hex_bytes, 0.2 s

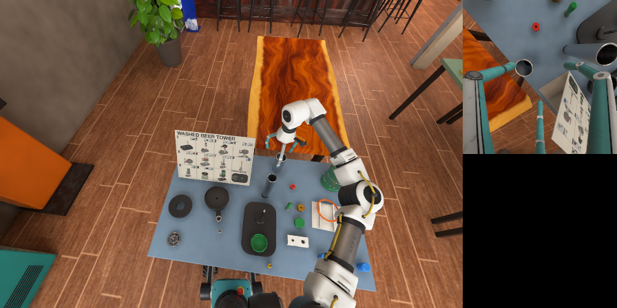R 234 811 500, 0 100 0, -96 0 -29, 117, tips 0 -65 199, 56 33 200, -56 33 200. Base. Camera 1033, 0 85 53, 100 0 0

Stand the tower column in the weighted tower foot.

7686D9968800800800540800800800800800800800800800800800800
